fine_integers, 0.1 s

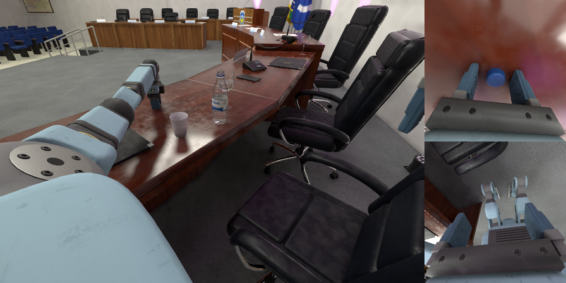R 430 48 1191, 0 0 -100, 0 -100 0, 94. L 445 983 892, 0 0 -100, 50 87 0, 56. Camera 120 71 1301, 49 67 -56, 81 -59 0
43004,4810,119143,-31412,12,-2,9400,44463,98251,89223,8078,30355,-8,5600

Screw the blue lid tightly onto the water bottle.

42998,4821,119127,-31415,12,-3,9400,44463,98264,89284,8073,30351,-4,5600
